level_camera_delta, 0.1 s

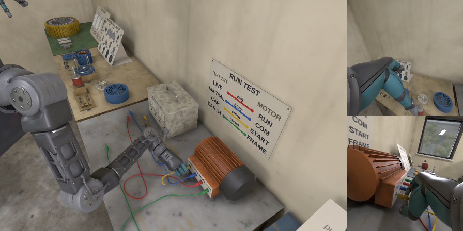R 54 805 563, 55 83 -7, 45 -36 -82, 3, tips 18 33 106, 19 57 108, 6 44 74, -10 40 66. L -751 279 1121, 51 86 7, -24 22 -95, 96, tips 15 12 123, 21 -106 124, 4 -106 125, -13 -107 122. Base. Camera 840, 0 65 76, 100 0 0

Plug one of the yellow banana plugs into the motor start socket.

R500500500500500500497t502521488i504482487m500500497r500500497 L500500500 B500500500
